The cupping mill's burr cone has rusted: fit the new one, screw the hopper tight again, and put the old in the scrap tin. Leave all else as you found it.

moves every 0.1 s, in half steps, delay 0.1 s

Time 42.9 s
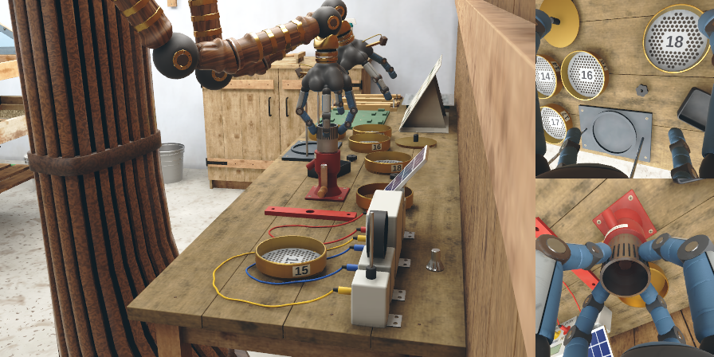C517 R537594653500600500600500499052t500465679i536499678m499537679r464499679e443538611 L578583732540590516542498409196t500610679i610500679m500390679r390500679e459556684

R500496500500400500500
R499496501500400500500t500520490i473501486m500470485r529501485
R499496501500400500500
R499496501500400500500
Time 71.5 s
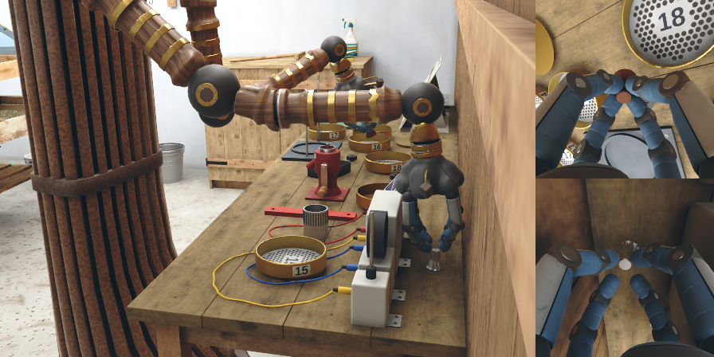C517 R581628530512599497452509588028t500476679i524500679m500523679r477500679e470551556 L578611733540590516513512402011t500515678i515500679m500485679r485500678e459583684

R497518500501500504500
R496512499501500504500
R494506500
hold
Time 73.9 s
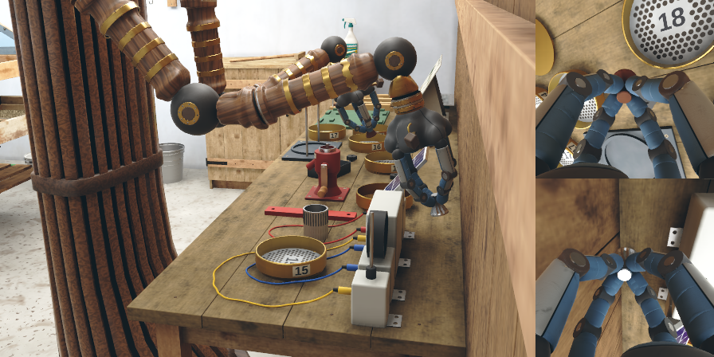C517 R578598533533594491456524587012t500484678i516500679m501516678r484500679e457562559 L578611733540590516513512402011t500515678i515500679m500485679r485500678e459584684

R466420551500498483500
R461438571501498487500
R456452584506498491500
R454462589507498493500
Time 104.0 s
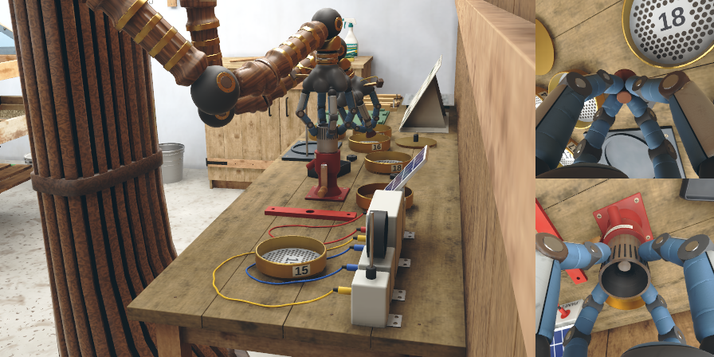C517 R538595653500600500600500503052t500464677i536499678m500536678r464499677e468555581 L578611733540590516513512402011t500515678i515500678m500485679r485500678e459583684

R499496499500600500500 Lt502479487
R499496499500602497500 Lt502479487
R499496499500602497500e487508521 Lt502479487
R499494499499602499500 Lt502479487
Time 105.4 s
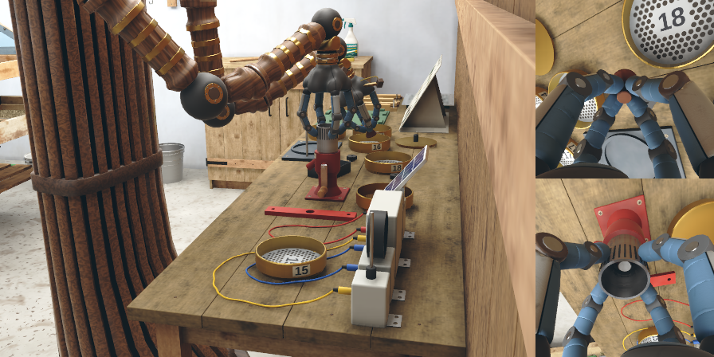C517 R538595653500600500524500403054t500463678i536499678m499537678r462499678e460559592 L578611733540590516513512402011t500515678i515500678m500485679r485500678e459584684

R497496500501496499500t500498500i501500500m500501500r499500500 Lt502479487
R497496500500486497500t500498500i502500500m500502500r499500500 Lt502479487
R497498500499472499500t500495500i506500500m500506500r496500500 Lt502479487
R497498500500446500500t500495500i506500500m501506500r494501500 Lt502479487
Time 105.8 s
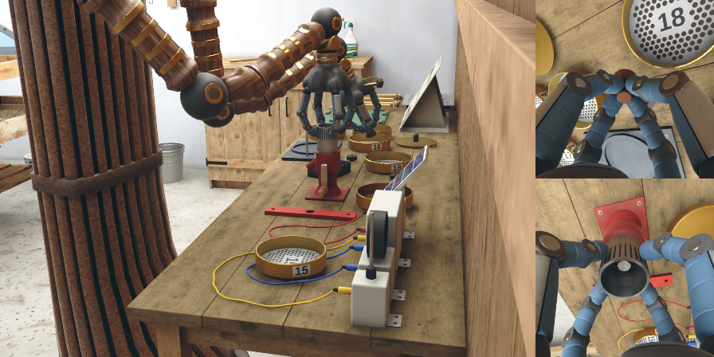C517 R538595653501600500531500405059t500461678i538499678m499539678r460499678e460560592 L578611732540590516513512402011t500515678i515500678m500485679r485500678e459584684

R497500500500420500500t500496501i506501501r494501501 Lt502479487
R497500497500406500500t500498501r497501501 Lt502479487
R496498499499402501500e525484472 Lt502479487
R497496500500400500500t500499500i501500500m500501500 Lt502479487
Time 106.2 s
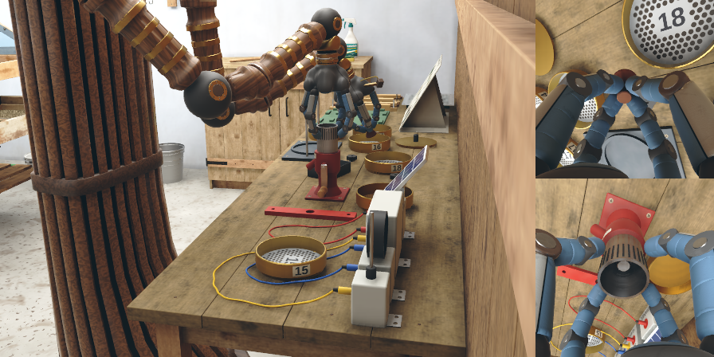C517 R538595653501600500586499450069t500456679i545500679m500544678r455500679e464557586 L578611732540590516513512402011t500515678i515500678m500485679r485500678e459584684

R499498499500398500500 Lt502479487
R496498499500398500500 Lt502479487i470503479
R496498499500398500500 Lt502479487
R497498500500398500500 Lt502479487i469503479
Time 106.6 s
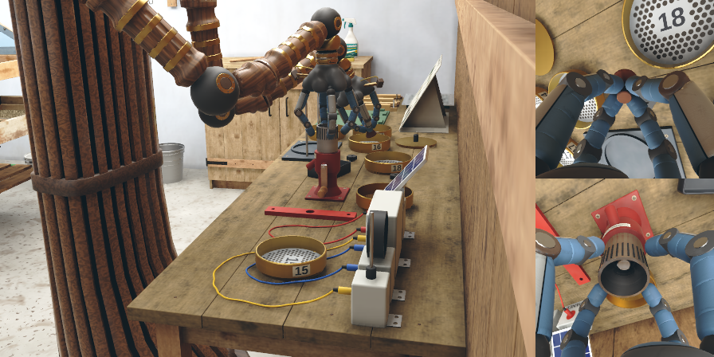C517 R538595653501600500596499527071t500455679i545500679m500545679r455500679e468554580 L578611733540590516513512402011t500515678i515500678m500485679r485500678e459584684

R499496499499400501500e530472473 Lt503479487
R497498497499400501500 Lt503479487
R499498499501398501500 Lt503479487
R497498500501398501500 Lt503479487i470503479
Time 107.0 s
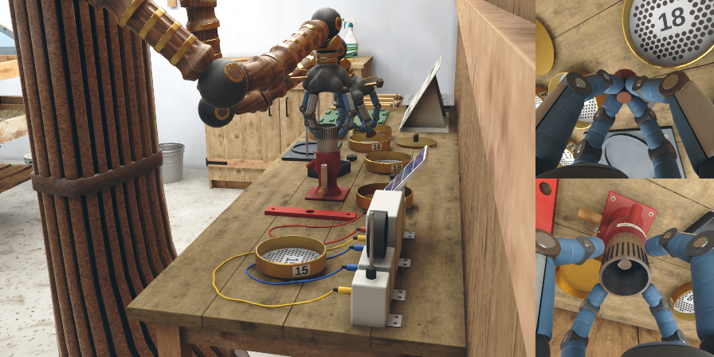C517 R538595653501600500557500582071t500455679i545500679m500545679r455500679e473550576 L578611733540590516513512402011t500515678i515500678m500485679r485500678e459584684

R497496500500398500500 Lt503479487
R496498499500398500500 Lt503479487
R497498500500400500500e527466476 Lt503479487i469503479r526499482
R499498499500400500500 Lt503479487
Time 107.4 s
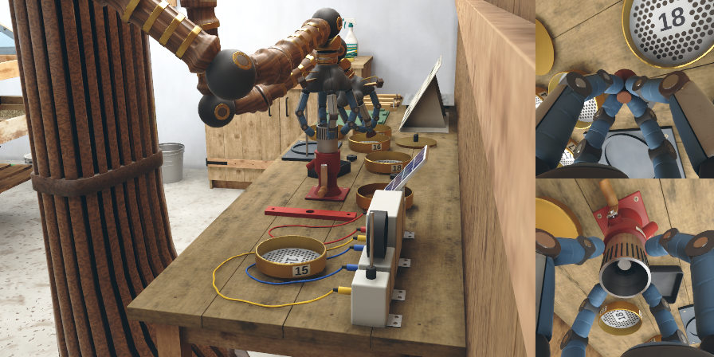C517 R538595653501600500472500596071t500455679i545500679m500545679r455500679e479543569 L578611733540590516513512402011t500515678i515500678m500485679r485500678e459584684

R497496500500398500500 Lt503479487
R496496499500398500500 Lt503479487
R496498499500400500500 Lt503479487
R497498500500402500500 Lt503479487
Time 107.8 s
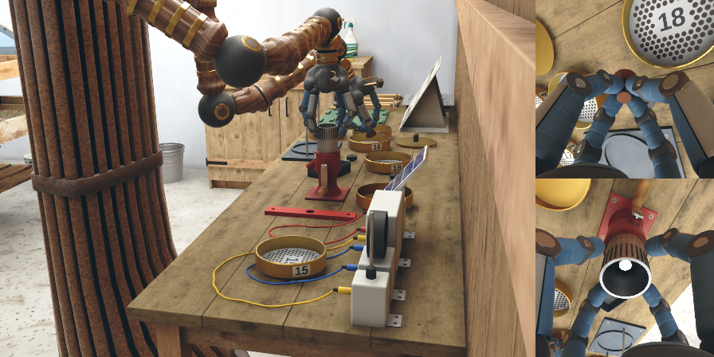C517 R538595653501600500417501555071t500455679i545500679m500545679r455500679e483538565 L578611732540590516513512402011t500515678i515500678m500485679r485500678e459584684

R499496499500402500500 Lt503479487
R499498499501404501500e523462486 Lt503479487
R496498499501406501500 Lt503479487
R496496499500438500500 Lt503479487
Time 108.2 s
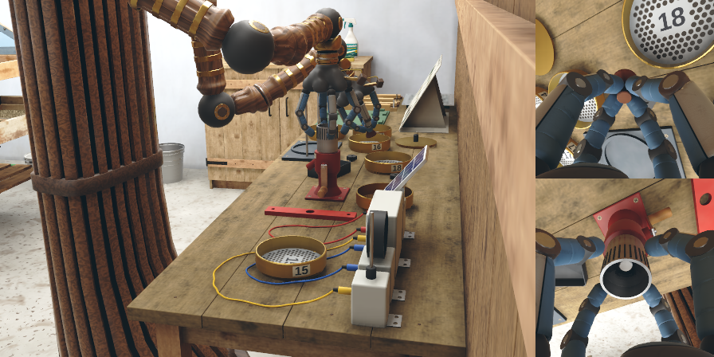C517 R538595653500600500403500474071t500455679i545500679m500545679r455500679e489528561 L578611733540590516513512402011t500515678i515500678m500485679r485500678e459584684

R497496500500478500500 Lt503479487
Lt503479487
Lt503479487
Rt500501500i499500500m500499500r502500500 Lt503479487
Rt500506500i493500500m500494500r508500500 Lt503479487
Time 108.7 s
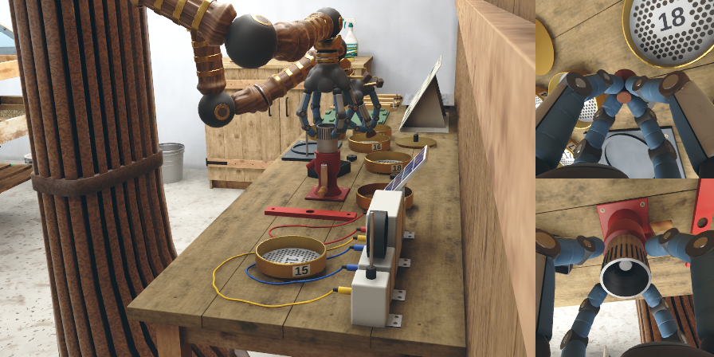C517 R538595653500600500407500465071t500455679i545500679m500545679r455500679e489527561 L578611733540590516513512402011t500515678i515500678m500485679r485500678e459584684

R497498497501504499500t500511500i488500500m500489500r512500500 Lt503479487
R496498499501506499500t500502500i498500500m500499500r502500499 Lt503479487
R497500500500506500500t500506498i490500496m500490497r511500496 Lt503479487
R497500500500512500500t500512494i480500491m500480491r521500490 Lt503479487
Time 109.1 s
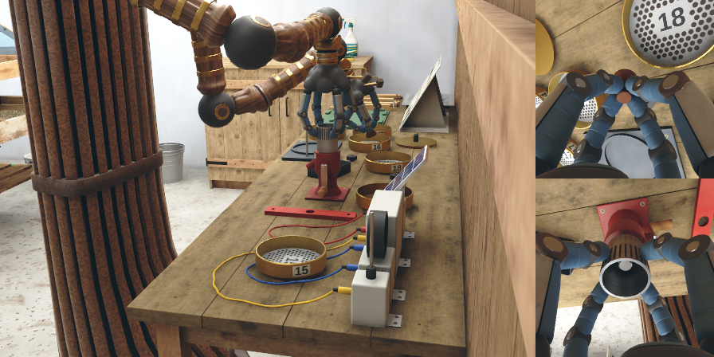C517 R538595653501600500405501467059t500461679i539500679m500540679r461500679e489528561 L578611732540590516513512402011t500515678i515500678m500485679r485500678e459584684

R497498500500522500500t500520491i471500486m500470486r530500486 Lt503479487
R499496499500544500500i472501486m499472486r528500486 Lt503479487
R499496499500568500500t500517492 Lt503479487
R499496499500584500500 Lt503479487
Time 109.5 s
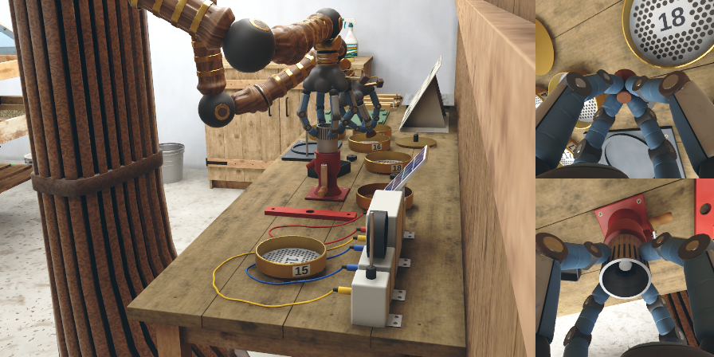C517 R538595653500600500400500493052t500465677i536499678m501537678r464501678e487531562 L578611733540590516513512402011t500515678i515500678m500485679r485500678e459584684

R497496500500594500500i472502486 Lt503479487r526500482
R497496500499598499500e483524517 Lt503479487
R497496500499598499500 Lt503479487
R497496500500600500500 Lt503479487
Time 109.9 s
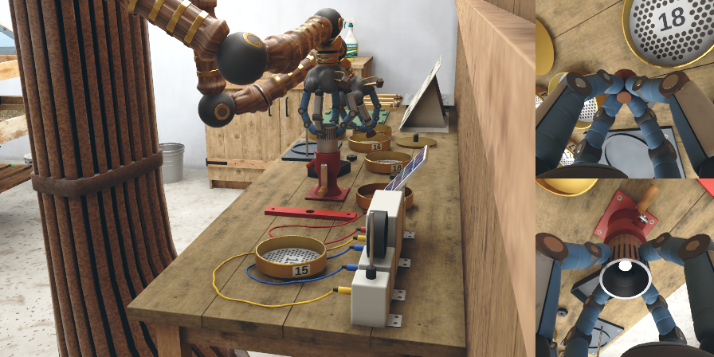C517 R538595653500600500421500562052t500465677i536499678m501537678r465501678e482538566 L578611732540590516513512402011t500515678i515500678m500485679r485500678e459583684

R497496500501600499500 Lt503479487
R497496500500600500500 Lt503479487
R497496500500602500500 Lt503479487
R499496501500602500500e485522524 Lt503479487
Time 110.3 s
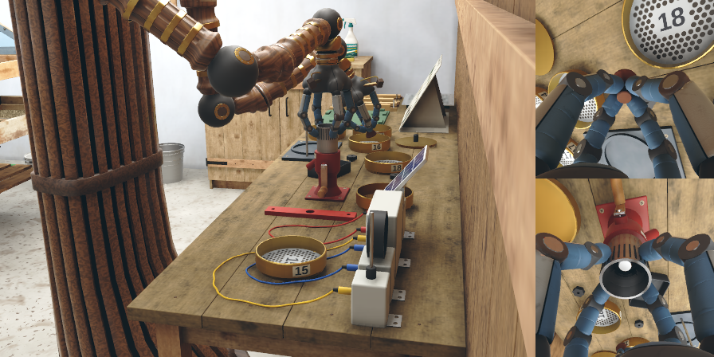C517 R538595653500600500488500599052t500465677i537499678m501537678r465501678e477545571 L578611732540590516513512402011t500515678i515500678m500485679r485500678e459583684

R499496501500604500500 Lt503479487
R499496501499604499500i472503486m498473487r527498486 Lt503479487
R499496501500604497500 Lt503479487
R499496501501604499500 Lt503479487
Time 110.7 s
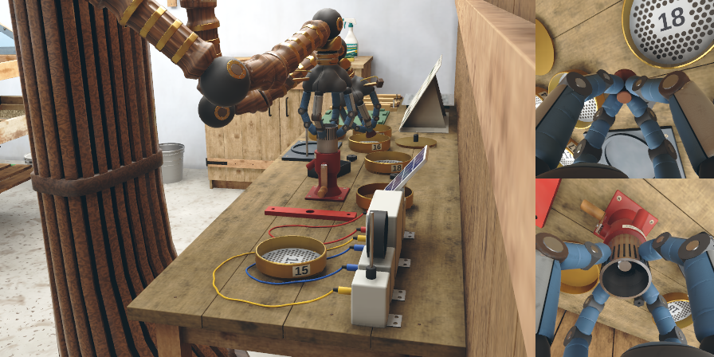C517 R538595653500600500563500577052t500464677i537499678m501536677r465500677e472551576 L578611732540590516513512402011t500515678i515500678m500485679r485500678e459584684

R499496501501604499500 Lt503479487
R499496501500604500500e485512527 Lt503479487
R499496501500604500500 Lt503479487m502528482
R500496500500604497500 Lt503479487
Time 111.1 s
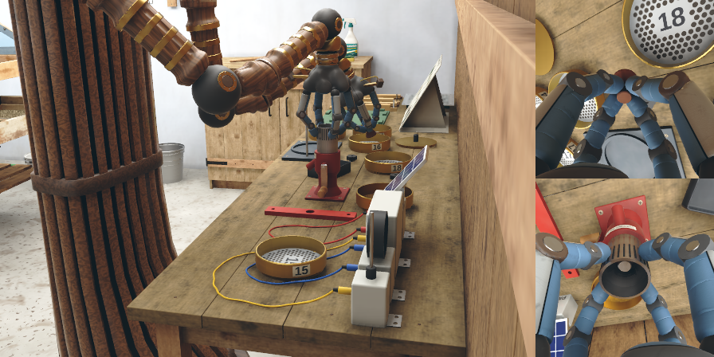C517 R538596653499600500600501507052t500464677i536499678m501536677r465499677e467555583 L578611733540590516513512402011t500515678i515500678m500485679r485500678e459584684

R500496500500604497500 Lt503479487
R500496500501604499500 Lt503479487
R500496500501604499500 Lt503479486
R500496500499590499500e490504521 Lt503479486
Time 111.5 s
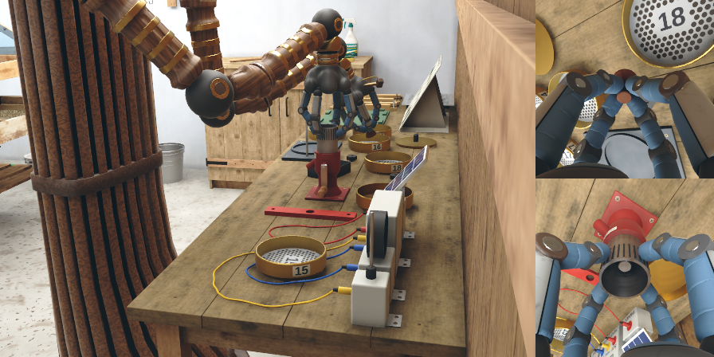C517 R538596653500600500574501433052t500464677i536499678m500536677r464499678e462559589 L578611733540590516513512402011t500515678i515500678m500485679r485500678e459584684

R499496501499570499500i473505486m498475487r528500486 Lt503479487
R500496500500550497500 Lt503479487
R500496500500536497500 Lt503479487
R500494500500522497500m496474487r528497486 Lt503479486
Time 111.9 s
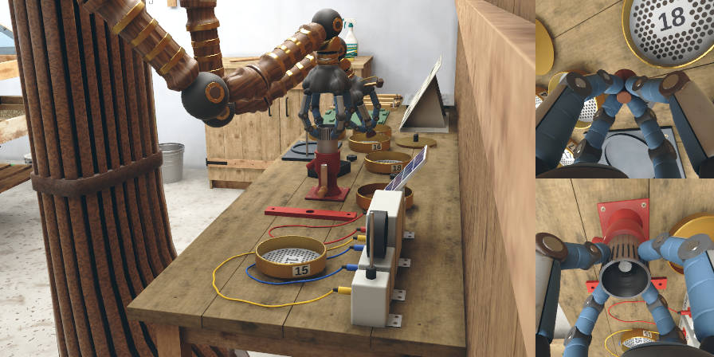C517 R538596653500600500534500406052t500464677i536497677m503536677r464502677e460560592 L578611733540590516513512402011t500515678i515500678m500485679r485500678e459584684

R500494500500510500500i473509486m493475487r527494486 Lt503479486
Rm491474487r527492486 Lt503479486
Ri473511486r527491486 Lt503479487i470502479
R499494499500502497500 Lt503479487
